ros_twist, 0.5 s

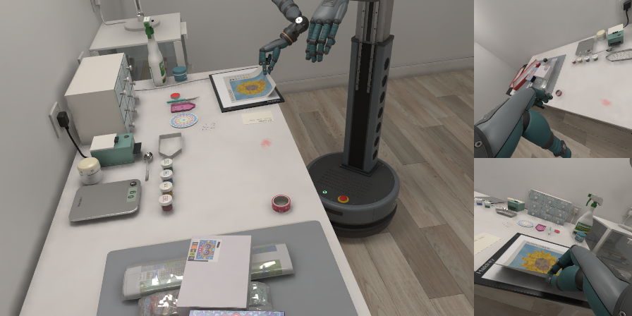R 248 -273 794, 43 6 -90, 60 -76 24, 0, tips 16 42 125, 17 54 126, 6 43 68, -10 41 61, -21 40 55. L 528 109 1049, 0 0 -100, -100 0 0, 96, tips 15 12 123, 21 -106 124, 4 -106 125, -13 -107 122, -28 -104 102. Camera 1471 609 1459, -61 -54 -58, -61 78 -9

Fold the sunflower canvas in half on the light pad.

right_twist: {linear: {x: 0.022, y: -0.021, z: 0.024}, angular: {x: 0.45, y: 0.48, z: 0.01}}
right_gripper: {position: 0.000}
right_thumb: {thumb_x: 0.000, thumb_y: 0.000, thumb_z: 0.000}
right_index: {index_x: 0.000, index_y: 0.000, index_z: 0.000}
right_middle: {middle_x: 0.000, middle_y: 0.000, middle_z: 0.000}
right_ring: {ring_x: 0.000, ring_y: 0.000, ring_z: 0.000}
right_little: {little_x: 0.000, little_y: 0.000, little_z: 0.000}
left_twist: {linear: {x: 0.000, y: -0.001, z: 0.000}, angular: {x: 0.00, y: 0.00, z: 0.00}}
left_gripper: {position: 0.096}
left_thumb: {thumb_x: 0.000, thumb_y: 0.000, thumb_z: 0.000}
left_index: {index_x: 0.000, index_y: 0.000, index_z: 0.000}
left_middle: {middle_x: 0.000, middle_y: 0.000, middle_z: 0.000}
left_ring: {ring_x: 0.000, ring_y: 0.000, ring_z: 0.000}
left_little: {little_x: 0.000, little_y: 0.000, little_z: 0.000}
